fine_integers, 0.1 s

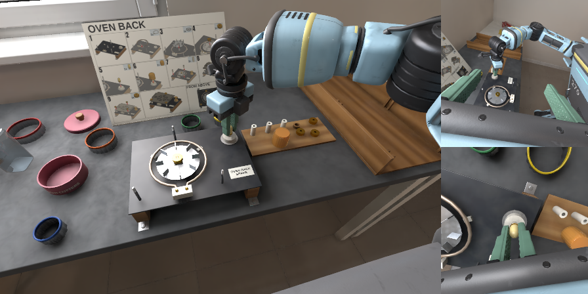R 590 -145 891, 0 0 -100, 49 -87 0, 14. L 499 209 1220, 0 -95 -33, -100 0 0, 110. Base. Head -14 49. Camera 198 -19 1284, 64 -16 -75, -25 -97 0
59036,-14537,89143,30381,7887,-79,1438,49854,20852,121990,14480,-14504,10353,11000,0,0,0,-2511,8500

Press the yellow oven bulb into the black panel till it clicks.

59045,-14543,89016,30388,7880,-86,37,49851,20845,121997,14479,-14505,10354,11000,6,4,0,-2515,8498
